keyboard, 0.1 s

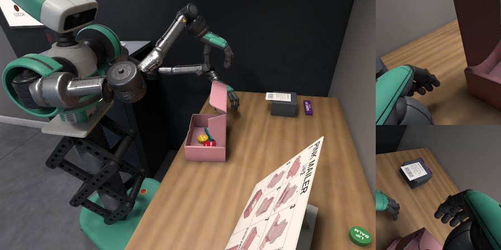R 85 336 894, -1 100 -1, 100 1 9, 52, tips 15 13 125, 21 80 125, 4 80 125, -12 81 121, -27 82 110. L 124 590 980, -5 90 -43, -78 23 58, 83, tips 15 2 124, 21 -95 126, 4 -95 125, -12 -96 122, -28 -97 106. Base. Camera 649, -5 57 82, 100 9 0

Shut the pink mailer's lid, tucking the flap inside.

R> d10 f5 s8 L> x1
